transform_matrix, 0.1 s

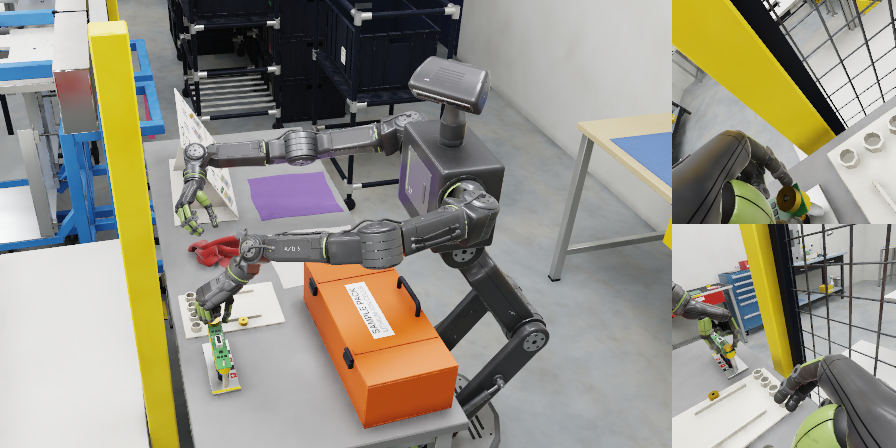R 637 -136 142, -39 64 -66, 79 60 12, 40, tips 15 19 125, 24 74 125, 7 74 125, -10 40 66, -22 39 59. L 657 185 94, -1 -1 -100, -100 -3 1, 17, tips 12 -24 125, 19 -67 125, 6 -44 70, -10 -41 63, -22 -41 56. Base. Camera 758 1541 1257, -23 -80 -55, -97 25 3
right matrix: -0.476 0.789 -0.389 0.637 0.479 0.603 0.638 -0.136 0.738 0.118 -0.665 0.142; gripper: 0.040; thumb: 0.015 0.019 0.125; index: 0.024 0.074 0.125; middle: 0.007 0.074 0.125; ring: -0.010 0.040 0.066; little: -0.022 0.039 0.059
left matrix: 0.032 -0.999 -0.005 0.657 -0.999 -0.032 -0.009 0.185 0.009 0.005 -1.000 0.094; gripper: 0.017; thumb: 0.012 -0.024 0.125; index: 0.019 -0.067 0.125; middle: 0.006 -0.044 0.070; ring: -0.010 -0.041 0.063; little: -0.022 -0.041 0.056
base: 0.000 0.000 0.000

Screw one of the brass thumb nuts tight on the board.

right matrix: -0.476 0.789 -0.389 0.637 0.479 0.603 0.638 -0.136 0.738 0.117 -0.665 0.142; middle: 0.007 0.074 0.126; ring: -0.010 0.040 0.065; little: -0.021 0.039 0.059
left gripper: 0.010; thumb: 0.016 -0.030 0.124; index: 0.016 -0.060 0.124; little: -0.021 -0.041 0.056
